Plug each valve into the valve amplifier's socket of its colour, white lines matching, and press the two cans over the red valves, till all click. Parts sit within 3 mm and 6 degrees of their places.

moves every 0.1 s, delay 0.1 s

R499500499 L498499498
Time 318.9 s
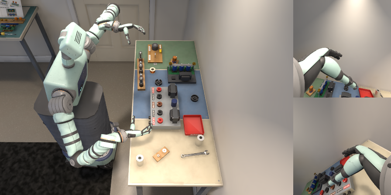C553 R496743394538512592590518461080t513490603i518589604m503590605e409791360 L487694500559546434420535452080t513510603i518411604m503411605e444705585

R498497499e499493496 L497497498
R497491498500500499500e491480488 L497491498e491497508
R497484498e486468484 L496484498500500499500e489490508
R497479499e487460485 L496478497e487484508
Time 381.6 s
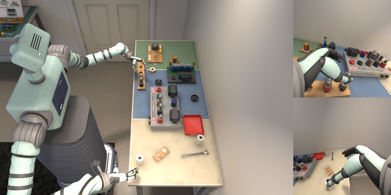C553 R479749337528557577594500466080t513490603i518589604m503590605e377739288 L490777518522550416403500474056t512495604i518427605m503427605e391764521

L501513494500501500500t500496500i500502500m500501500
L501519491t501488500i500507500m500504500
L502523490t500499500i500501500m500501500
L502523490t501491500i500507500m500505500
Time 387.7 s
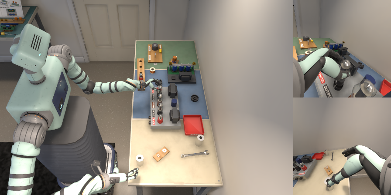C553 R479749337528557577594500466080t513490603i518589604m503590605e377740287 L523779479582550472467501406025t513481604i517443605m503442605e408777478

hold
hold
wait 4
L500504500t502475492i500516495m500509497
L500508500t504463483i500525490m500513495e500499506
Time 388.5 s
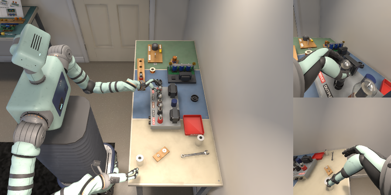C553 R479749337528557577594500466080t513490603i518589604m503590605e377740287 L523779479582550472467501406025t513481604i517443605m503442605e408777478

L499509500t505461481i499526489m501514494e500499510
L499511501t505461481i501527488m501514494e499499509
L499514501e500500507
L500514501t501462481i497526489e500500507
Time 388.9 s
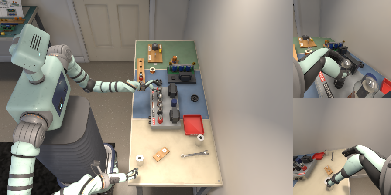C553 R479749337528557577594500466080t513490603i518589604m503590605e377739288 L523781478582549472467502406024t515479604i520443605m504443605e408776481

L500514501t502461481m500514495e500500504
Le500500501
L501512501
hold
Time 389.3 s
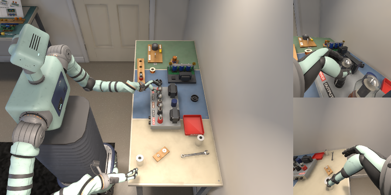C553 R479749337528557577594500466080t513490603i518589604m503590605e377740288 L522782478583549472467502406024t518479604i518443605m504443605e407776483

hold
L502507501
L501502501e503499504
L501499501e504498508
L501496501e504498507
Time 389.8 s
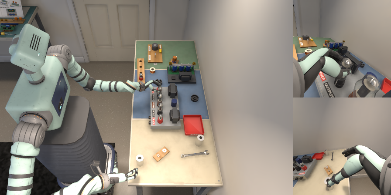C553 R479749337528557577594500466080t513490603i518589604m503590605e377740288 L522782478582550472467502406024t517479604i518443605m504443605e408776484

Le503498504
hold
hold
Lt504461480
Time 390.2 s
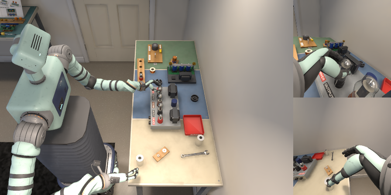C553 R479749337528557577594500466080t513490603i518589604m503590605e377739287 L522781478582550472467501406024t515479604i517443605m503443605e408775486

hold
L500498501
Lt503469487i500520493m501511496
Lt501489497i500507498m500504499
Lt500501500i500499500m500499500
Lt500501500i500499500
Lt501501500i500498500m500498500
Lt501501500i500498500m500497500
